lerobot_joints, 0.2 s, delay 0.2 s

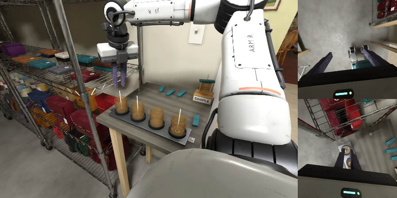R joints -13 128 17 94 -65 76 -134, 469 -463 154, 23 -14 -96, -51 -86 0, 20. L joints 160 23 -132 75 149 -106 36, 396 193 329, 0 0 -100, 0 -100 0, 128. Torso joints 215. Base. Head -61 31. Camera 114 -78 388, 42 -75 -52, -87 -49 0
{"right_j1.pos": -13.3, "right_j2.pos": 127.7, "right_j3.pos": 16.7, "right_j4.pos": 94.3, "right_j5.pos": -64.7, "right_j6.pos": 76.3, "right_j7.pos": -134.0, "right_grip.pos": 16, "left_j1.pos": 160.4, "left_j2.pos": 23.4, "left_j3.pos": -131.6, "left_j4.pos": 75.3, "left_j5.pos": 148.8, "left_j6.pos": -105.9, "left_j7.pos": 35.9, "left_grip.pos": 100, "t1.pos": 215.3, "forward.pos": 0.0, "left.pos": 0.0, "turn_left.pos": 0.0, "pan.pos": -60.9, "tilt.pos": 31.2}

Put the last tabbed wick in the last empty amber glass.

{"right_j1.pos": -17.1, "right_j2.pos": 127.9, "right_j3.pos": 16.6, "right_j4.pos": 78.5, "right_j5.pos": -63.3, "right_j6.pos": 80.4, "right_j7.pos": -141.8, "right_grip.pos": 20, "left_j1.pos": 160.4, "left_j2.pos": 23.4, "left_j3.pos": -131.6, "left_j4.pos": 75.2, "left_j5.pos": 148.8, "left_j6.pos": -105.9, "left_j7.pos": 35.9, "left_grip.pos": 100, "t1.pos": 215.2, "forward.pos": -0.1, "left.pos": 0.0, "turn_left.pos": 0.0, "pan.pos": -60.9, "tilt.pos": 31.2}
